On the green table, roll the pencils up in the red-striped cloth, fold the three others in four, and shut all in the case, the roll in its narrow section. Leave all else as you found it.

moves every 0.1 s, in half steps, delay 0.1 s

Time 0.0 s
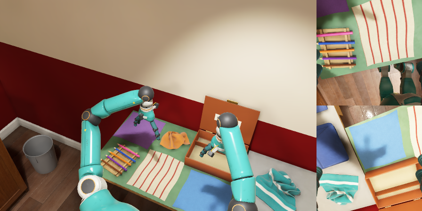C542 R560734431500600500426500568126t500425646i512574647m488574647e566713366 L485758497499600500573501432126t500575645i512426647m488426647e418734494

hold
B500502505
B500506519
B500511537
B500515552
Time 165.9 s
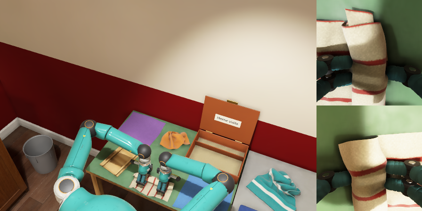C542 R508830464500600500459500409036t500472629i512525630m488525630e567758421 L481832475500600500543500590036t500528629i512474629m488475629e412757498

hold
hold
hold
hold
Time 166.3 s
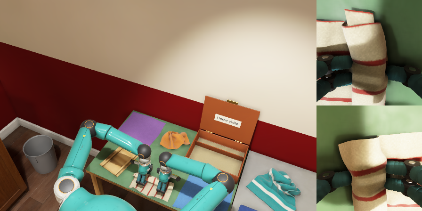C542 R508830464500600500459500409036t500472629i512525630m488525630e567758421 L481832475500600500543500590036t500528629i512474629m488475629e412757498

hold
hold
hold
hold
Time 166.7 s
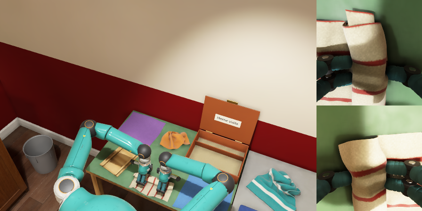C542 R508830464500600500459500409036t500472629i512525630m488525630e567758421 L481832475500600500543500590036t500528629i512474629m488475629e412757498

hold
R502500500 L500504500
R502498500t500503499i500498499m500498499 L500502502t500498499i500502500m500501501
R501498502t500498500i500503500m500503500 Lt500502500i500497501m500497501
R501498504t500495500i500506500m500506500 L499500504t500505500i500495501m500494501
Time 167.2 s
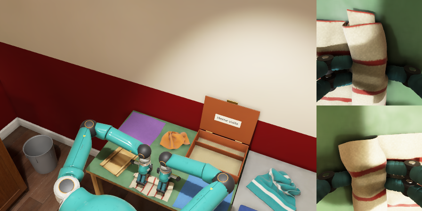C542 R508830464500600500459500409036t500472629i512526630m488526630e567758421 L481832475500600500543500590036t500528629i512474630m488474629e412757498

R501498504i500506500m500506500 L501500504i500494501m500494501
R501498502t500496500 Lt500504500i500495501m500494501
Rt500498500m500502500 Lt500502500i500496501
L500500500m500497501
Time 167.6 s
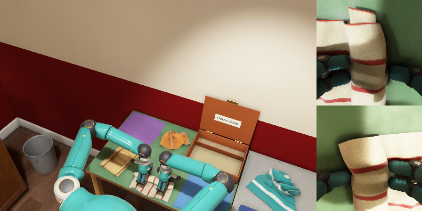C542 R508829465500600500459500409047t500467629i512532630m488531630e567758421 L481832475499600500543500590046t500533629i512469630m488469630e412757498

Li500497501
Rt500501500 Lt500499501
Lt500499500
Li500499500
R500498500i500499500 L500498500
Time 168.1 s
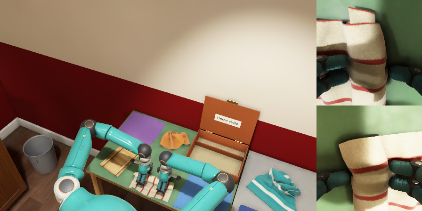C542 R508829465500600500459500409047t500467629i512532630m488532630e567758421 L481831475499600500543500590048t500533629i512467631m488467631e412756498

R500482500 L500482500
R500466500 L500464500i500501500m500501500
R500454500 L503452505500504500500
R500450500 L506450510498510500500i500502500
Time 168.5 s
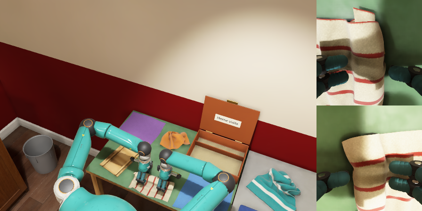C542 R508823465500600500459500409047t500468629i512531630m488532630e567755420 L481825476499600500544500590048t500532629i512467631m488467631e411753498

R500466500 L511462515496520501500m500501500
R500484500 L510482517496530501500
R500492500 L512494517496534501500
R500494500 L514498520494534501500
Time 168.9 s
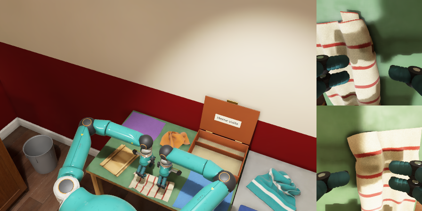C542 R508818465500600500459500409047t500468629i512531630m488532630e567753419 L484819479499600497561503579047t500532629i512468631m488468631e411753498

R500494498 L515500522494532501500
R499496498 L515500522496532501500
R499496498 L516500520496534501500
L516502518496534501500
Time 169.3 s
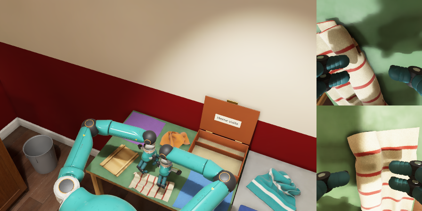C542 R508816464500600500459500409047t500468629i512531630m488532630e567752419 L487819484497600493579507561047t500532629i512468631m488468631e414755498

R500498500 L516504518494534501500
R500498500 L515504516492532498500
R500496500 L515504514493532496500
L515504514491532496500
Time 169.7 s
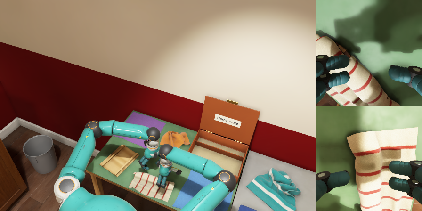C542 R508816464500600500459500409047t500468629i512531630m488532630e567752419 L490820487496599488591509540047t500532629i512468631m488468631e418758497

R500498500 L518506512490532498500
L518508512490532498500
R499498498 L518506510491532496500
L516508510491532496500
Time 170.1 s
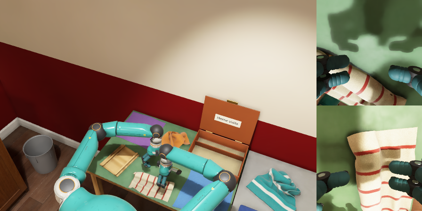C542 R508816464500600500459500409047t500468629i512531630m488532630e567752419 L494821489494598482598509516047t500532629i512468631m488468631e422762497

L516508510491532496500
R500498500 L518508510490532498500
L518508510491532496500
L518508510491532496500
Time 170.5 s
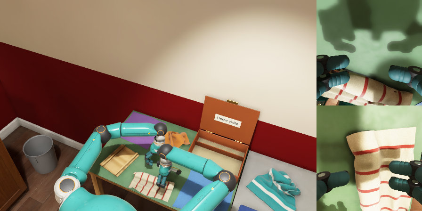C542 R508815464500600500459500409047t500468629i512531630m488532630e567751419 L498823492492597476599506491047t500532629i512468631m488468631e428765495

R500498500 L518508512491532496500
L516508510490532498500
R500498498 L516508510492530498500
L515506508493526496500
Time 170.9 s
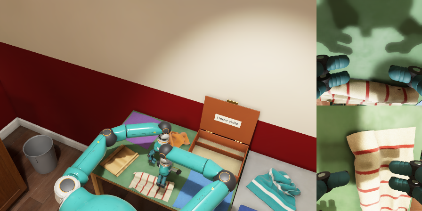C542 R508815464500600500459500409047t500468629i512531630m488532630e567751418 L502825494487595471594503467047t500532629i512468631m488468631e436768492

L511504507495520497500
L507504504496512499500
L504502501498506500500
hold
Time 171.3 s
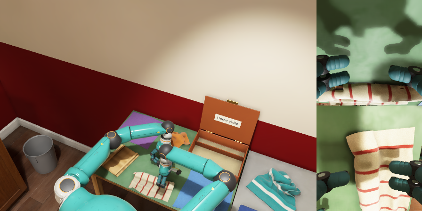C542 R508815463500600500459500409047t500468629i512531630m488532630e567751418 L503825495486594469590500457047t500532629i512468631m488468631e440769490

hold
hold
R490502506
R479504511
R467506519500498500500e475498529
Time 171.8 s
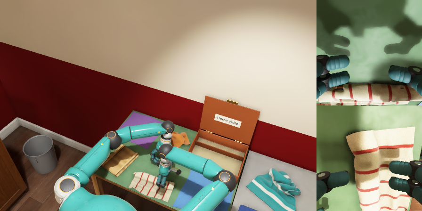C542 R506815464500600500459500409047t500468629i512531630m488532630e566752420 L503825495486594469590500457047t500532629i512468631m488468631e440769490

R460508523e467498535
R457512525e467502535
R460516523
R469528517
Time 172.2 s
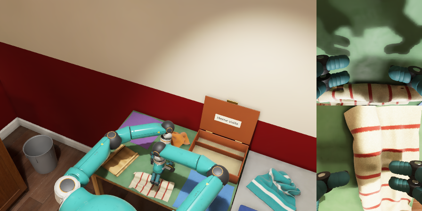C542 R498817469500600500459500409047t500468629i512531630m488532630e559752428 L503825495486594469590500457047t500532629i512468631m488468631e440769490

R481542510
R491546504
R498542501502498500500
R500532500
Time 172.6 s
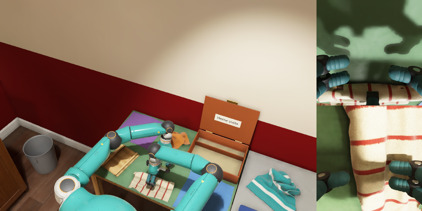C542 R494826471500600500460500409047t500468629i512531630m488532630e557757431 L503825495486594469590500457047t500532629i512468631m488468631e440769490

R500520498500500500500
R500510500
R500504500
hold
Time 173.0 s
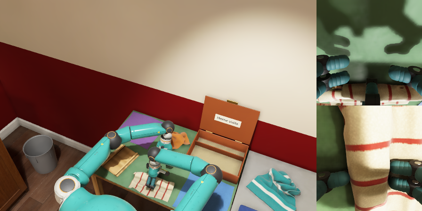C542 R494830471500600501460501408047t500468629i512531630m488532630e557759432 L503825495486594469590500457047t500532629i512468631m488468631e440769490

hold
Rt500504500i500495500m500495500
hold
Rt500507500i500495500m500495500
Ri500495500m500495500
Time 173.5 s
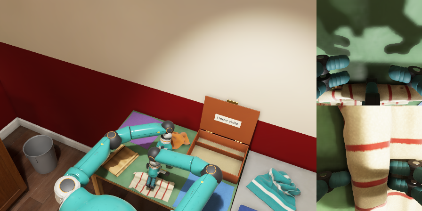C542 R494830471500600501460501408040t500470629i512528630m488528630e557759432 L503825495486594469590500457047t500532629i512468631m488468631e440769490

Ri500495500m500495500
Rt500499500m500495500
Ri500499500m500499500
Rt500502499i500498499m500498499
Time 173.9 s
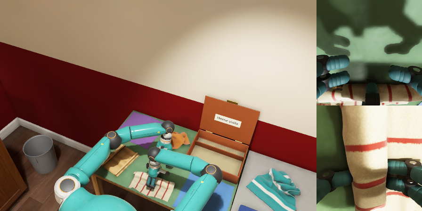C542 R494829471500600501460501408038t500471630i512526631m488525631e557759432 L503825495486594469590500457047t500532629i512468631m488468631e440769490

Rt500505498i500497498m500497498
hold
Ri500497499m500497499
hold
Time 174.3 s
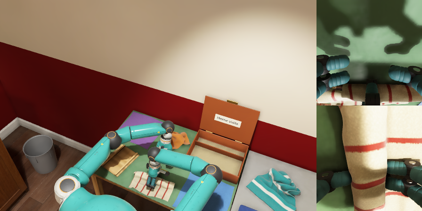C542 R494830471500600501460501408037t500471629i512525630m488525630e557759432 L503825495486594469590500457047t500532629i512468631m488468631e440769490

hold
hold
hold
Rt500502500i500498500
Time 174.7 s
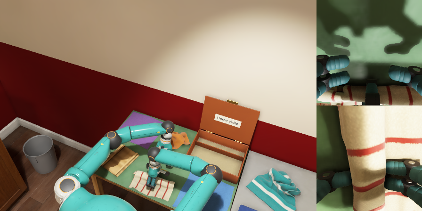C542 R494830471500600501460501408033t500474628i512524630m488524630e557759432 L503825495486594469590500457047t500532629i512468631m488468631e440769490

Rt500502500i500498500m500498500
hold
Rt500502500i500498500m500497500
Rt500503499i500497499m500497499
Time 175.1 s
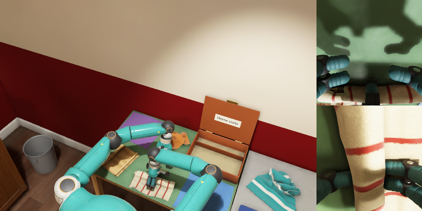C542 R494830471500600501460501408031t500475629i512523630m488523630e557759432 L503825495486594469590500457047t500532629i512468631m488468631e440769490

hold
hold
hold
Rt500502500m500498500
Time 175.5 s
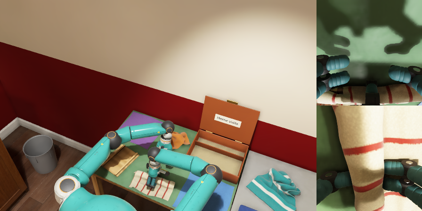C542 R494830471500600501460501408028t500476628i512522630m488522630e557759432 L503825495486594469590500457047t500532629i512468631m488468631e440769490

Ri500498500
Rt500502500m500498500
Rt500503500i500498500
Ri500498500m500497500
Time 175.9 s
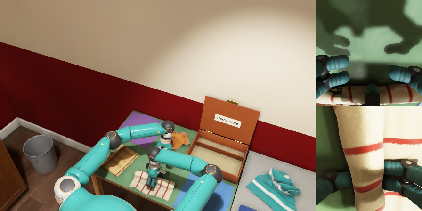C542 R494830471500600501460501408028t500476629i512521630m488521630e557759432 L503825495486594469590500457047t500532629i512468631m488468631e440769490

Ri500498500
hold
Rt500503499i500497499m500497499
hold
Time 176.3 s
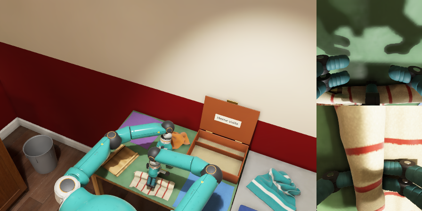C542 R494830471500600501460501408026t500477629i512520630m488520630e557759432 L503825495486594469590500457047t500532629i512468631m488468631e440769490

hold
hold
hold
Ri500498500
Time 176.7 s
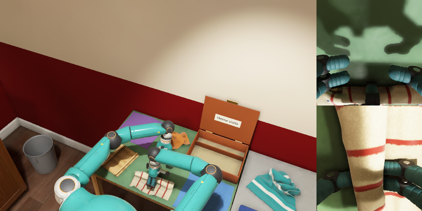C542 R494830471500600501460501408023t500479628i512519630m488519630e557759432 L503825495486594469590500457047t500532629i512468631m488468631e440769490

Rm500498500
Rt500502500
Rm500497500
Rt500503499i500498499
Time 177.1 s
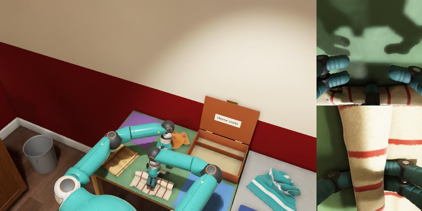C542 R494830471500600501460501408022t500479629i512519630m488519630e557759432 L503825495486594469590500457047t500532629i512468631m488468631e440769490

Rm500497499
Rt500503499
hold
Ri500497500
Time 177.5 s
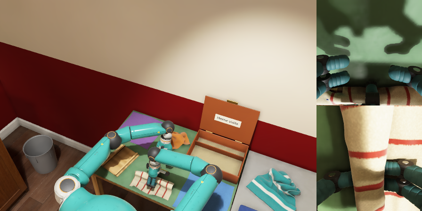C542 R494830471500600501460501408022t500480628i512518630m488518630e557759432 L503825495486594469590500457047t500532629i512468631m488468631e440769490

hold
hold
hold
hold
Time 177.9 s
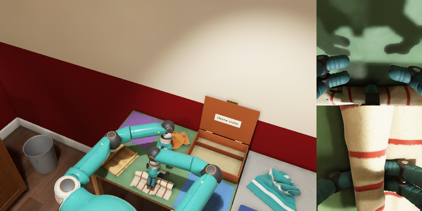C542 R494830471500600501460501408021t500480629i512518630m488518630e557759432 L503825495486594469590500457047t500532629i512468631m488468631e440769490

R500496500
R500490500m500497499
R500482500
R500476500t500503499
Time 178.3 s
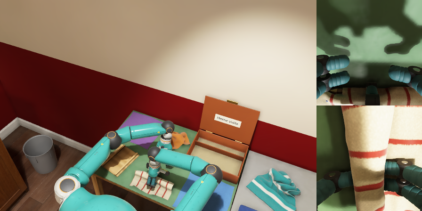C542 R494828471500600500460500408021t500479629i512518631m488518630e557758431 L503825495486594469590500457047t500532629i512468631m488468631e440769490

R500474502i500498499
R500474502t500502500i500498499m500498500
R501474502t500502500e499478496
R501476502
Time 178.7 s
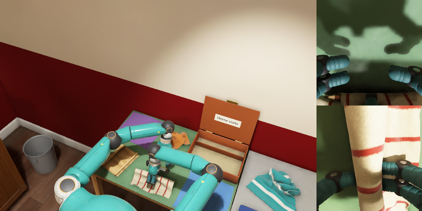C542 R494823471500600501460501408017t500482628i512516630m488516630e557755431 L503825495486594469590500457047t500532629i512468631m488468631e440769490

R500476500t500503499i500498499m500498499
R500476500
R501474502
R501474502i500498500m500498500
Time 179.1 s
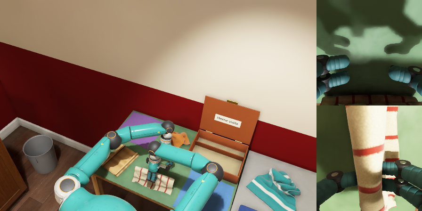C542 R494817472500600501460501408016t500483629i512516630m488515630e556752430 L503825495486594469590500457047t500532629i512468631m488468631e440769490

R501476502
R500480502
R500486500i500497499m500497499
R500490500t500503499
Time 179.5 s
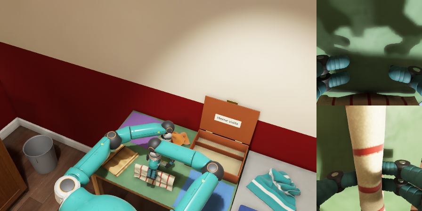C542 R495812472500600501460500408015t500483629i512515630m488515630e556750430 L503825495486594469590500457047t500532629i512468631m488468631e440769490

hold
hold
hold
hold
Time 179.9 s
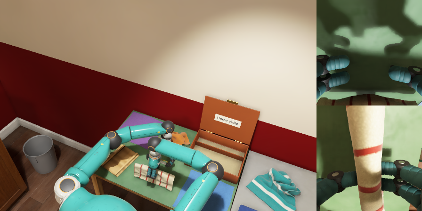C542 R495812472500600500460500408014t500483629i512514630m488515630e556750429 L503825495486594469590500457047t500532629i512468631m488468631e440769490

hold
hold
hold
hold
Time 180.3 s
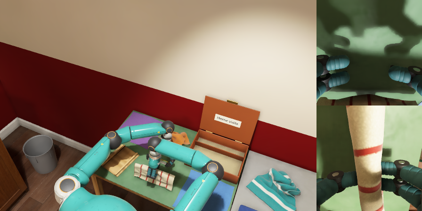C542 R495812472500600500460500408014t500483629i512514630m488515630e556750429 L503825495486594469590500457047t500532629i512468631m488468631e440769490

hold
hold
hold
hold
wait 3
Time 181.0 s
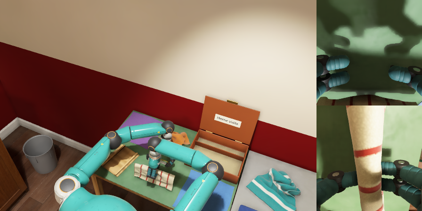C542 R495812472500600500460500408013t500484629i512514630m488514630e556750429 L503825495486594469590500457047t500532629i512468631m488468631e440769490

Rm500498499
hold
hold
Rt500502499
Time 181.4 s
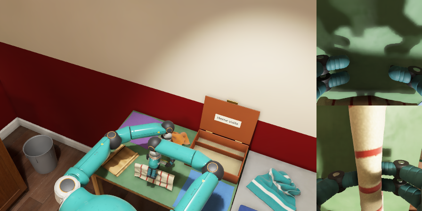C542 R495812472500600500460500408013t500484628i512514630m488514630e556750429 L503825495486594469590500457047t500532629i512468631m488468631e440769490

Rm500497499
Ri500498499
hold
hold
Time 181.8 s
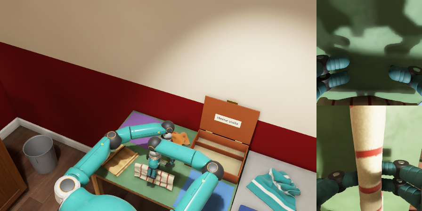C542 R495812472500600500460500408012t500484628i512514630m488513630e556750429 L503825495486594469590500457047t500532629i512468631m488468631e440769490

Rt500503499
hold
hold
hold
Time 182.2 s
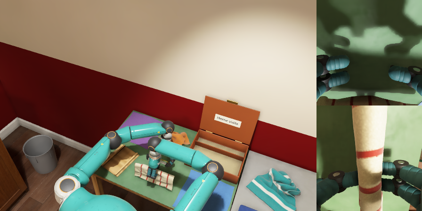C542 R495812472500600501460500408012t500484629i512514630m488513630e556750429 L503825495486594469590500457047t500532629i512468631m488468631e440769490

hold
hold
hold
hold
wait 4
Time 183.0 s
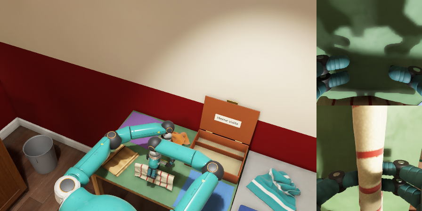C542 R495812472500600500460500408012t500484629i512514630m488513630e556750429 L503825495486594469590500457047t500532629i512468631m488468631e440769490

hold
hold
hold
hold
hold
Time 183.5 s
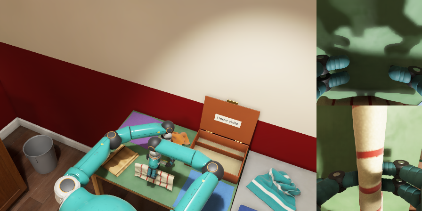C542 R495812472500600500460500408012t500484629i512514630m488513630e556750429 L503825495486594469590500457047t500532629i512468631m488468631e440769490

hold
hold
hold
hold
L490492508498500501500
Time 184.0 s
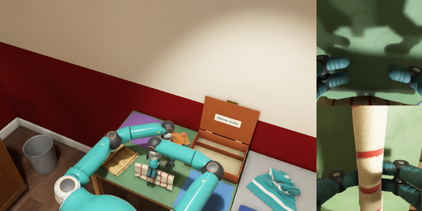C542 R495812472500600500460500408012t500484629i512514630m488513630e556750429 L503825495486594469590500457047t500532629i512468631m488468631e440769490

L479480518493500504500
L467468525486500505500
L458460531484500507500
L455456535484500508500
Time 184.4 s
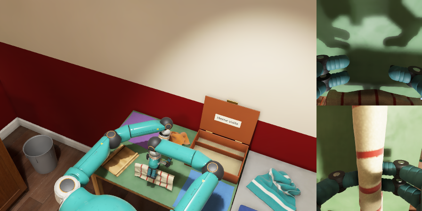C542 R495812472500600501460500408012t500484629i512514630m488513630e556750429 L498820499483591463591500458047t500532629i512468631m488468631e439767490

R500498500 L458458531484502508500e514472491
L468470523486502507500e517476488
L480480516493500504500e512482491
L490492508e507488496
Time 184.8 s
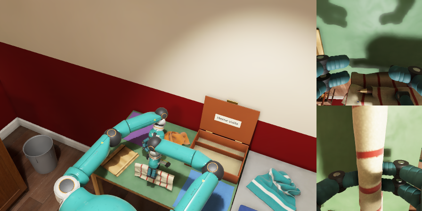C542 R495812472500600500460500408012t500484629i512514630m488513630e556750429 L490812505478586453590500457047t500532629i512468631m488468631e441762489

hold
hold
hold
hold
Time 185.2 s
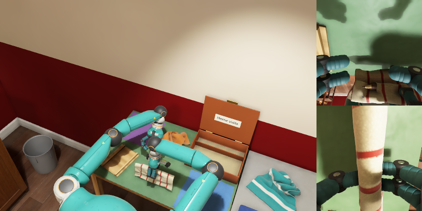C542 R495811472500600500460500408012t500484629i512514630m488513630e556750429 L489812505478585453590500457047t500532629i512468631m488468631e442762488

R500500500
hold
hold
hold
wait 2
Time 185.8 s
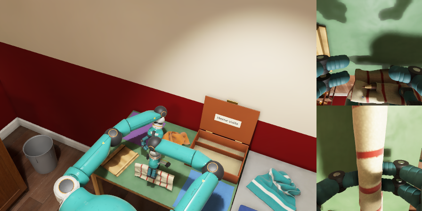C542 R495812472500600500460500408012t500484629i512514630m488513630e556750429 L489812505478585453590500457047t500532629i512468631m488468631e442762488

hold
hold
hold
hold
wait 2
